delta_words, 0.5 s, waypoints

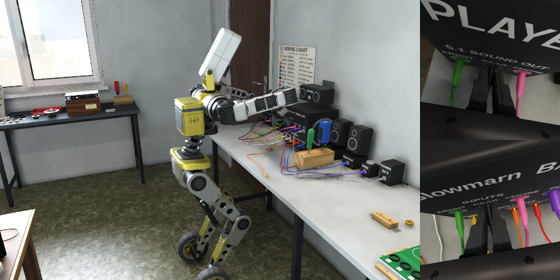R 431 552 1841, 53 83 18, 33 0 -94, 8. L 372 642 2303, 53 83 18, 33 0 -95, 8. Base. Camera 698, -1 33 95, 100 4 0

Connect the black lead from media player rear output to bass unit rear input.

R right 6 away 2 tipaway 1 tipright 1 close 8 L right 5 away 2 tipaway 0 close 8 B500500500
